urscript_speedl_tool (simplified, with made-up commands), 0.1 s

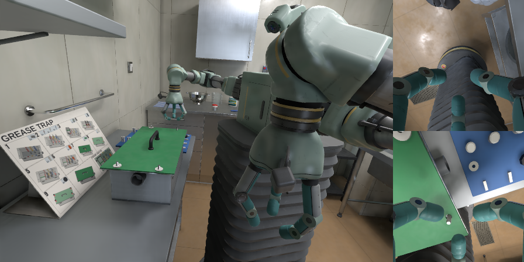R -103 289 1029, 0 100 0, 82 0 57, 38, tips 0 -27 133, 23 13 133, -23 14 132. L 130 216 247, 0 100 0, -100 0 -6, 34, tips 0 25 147, 21 -13 146, -22 -13 147. Base. Camera 492, 2 32 95, 100 -7 0

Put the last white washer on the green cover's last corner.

right: speedl(in_tool([0.066, 0.029, 0.170, 0.01, 0.04, 0.26]), a=5)
right: rq_move(188)
right: set_thumb([0.000, 0.000, 0.000])
right: set_index([0.000, 0.000, 0.000])
right: set_middle([0.000, 0.000, 0.000])
left: speedl(in_tool([0.000, 0.000, 0.000, 0.00, 0.00, 0.00]), a=5)
left: rq_move(194)
left: set_thumb([0.000, 0.000, 0.000])
left: set_index([0.000, 0.000, 0.000])
left: set_middle([0.000, 0.000, 0.000])
set_base([0.000, 0.000, 0.00])
